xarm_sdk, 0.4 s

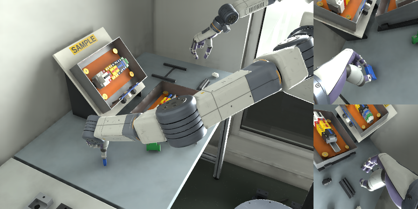R 590 -125 178, 0 0 -100, 77 64 -1, 26, tips 15 26 124, 24 67 125, 7 67 125, -10 40 66, -22 39 59. L 544 516 47, 0 1 -100, -84 54 0, 11, tips 15 -27 124, 15 -62 125, 7 -43 71, -10 -40 63, -21 -39 57. Base. Camera -140 972 837, 55 -60 -59, -73 -68 0
right.set_servo_cartesian([590.1, -125.1, 178.3, -179.7, 0.1, 129.7])
right.set_gripper_position(233)
right.move_thumb(14.7, 25.9, 124.1)
right.move_index(23.6, 67.3, 125.4)
right.move_middle(6.5, 67.2, 125.4)
right.move_ring(-9.7, 40.1, 65.8)
right.move_little(-21.7, 39.4, 59.5)
left.set_servo_cartesian([544.0, 516.5, 47.4, 179.9, 0.4, -122.7])
left.set_gripper_position(100)
left.move_thumb(14.9, -26.6, 123.9)
left.move_index(15.3, -62.4, 124.8)
left.move_middle(6.7, -43.4, 71.4)
left.move_ring(-10.0, -39.9, 63.0)
left.move_little(-21.0, -39.4, 56.9)
base.move(0.0, 0.0, 0.0)

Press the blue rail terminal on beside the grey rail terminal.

right.set_servo_cartesian([589.9, -125.2, 178.4, -179.7, 0.1, 129.7])
right.set_gripper_position(232)
right.move_thumb(14.5, 26.1, 124.4)
right.move_middle(6.6, 67.4, 125.5)
right.move_ring(-9.8, 40.1, 65.6)
right.move_little(-21.3, 39.4, 58.9)
left.set_servo_cartesian([545.6, 498.1, 131.6, 179.9, 0.4, -115.1])
left.set_gripper_position(0)
left.move_thumb(15.8, -39.9, 120.3)
left.move_index(17.1, -50.4, 120.8)
left.move_middle(6.7, -43.4, 67.4)
left.move_ring(-9.9, -39.8, 58.6)
left.move_little(-20.8, -39.4, 54.1)
